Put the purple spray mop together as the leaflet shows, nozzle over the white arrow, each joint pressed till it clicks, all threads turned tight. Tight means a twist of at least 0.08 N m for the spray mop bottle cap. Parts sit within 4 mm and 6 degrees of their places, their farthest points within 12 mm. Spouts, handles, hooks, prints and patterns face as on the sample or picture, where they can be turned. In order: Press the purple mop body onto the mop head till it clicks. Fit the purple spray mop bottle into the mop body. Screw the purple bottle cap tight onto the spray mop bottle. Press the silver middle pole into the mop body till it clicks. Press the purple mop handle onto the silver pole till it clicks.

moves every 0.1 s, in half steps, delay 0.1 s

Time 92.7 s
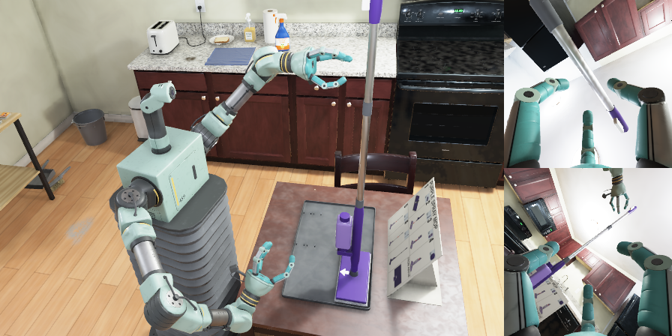C536 R496759490553438558536455418096t500444646i548528646m452528647e419747433 L549629541589493455545498589065t500541647i535480646m465480647e496663632

L459502523
L472500515
L483498509
hold
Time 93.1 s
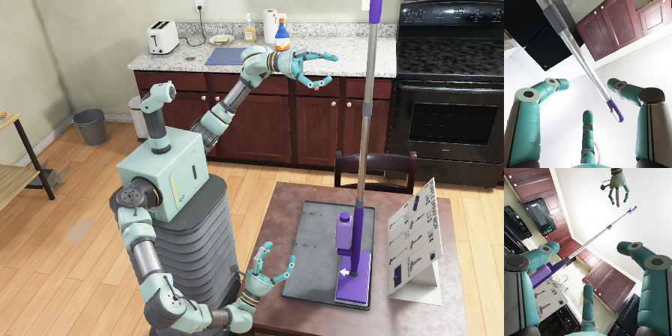C536 R497759489553438558536455418096t500444646i548528646m452528647e419747433 L543630545589493455545498589065t500541647i535480646m465480647e495662635

hold
hold
hold
hold
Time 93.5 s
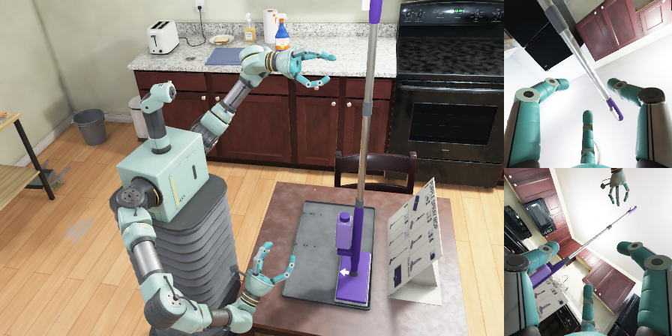C536 R497759489553438558536455418096t500444646i548528646m452528647e419747433 L542630545589493455545498589065t500541647i535480646m465480647e494662635

L498498502
hold
hold
L498498500
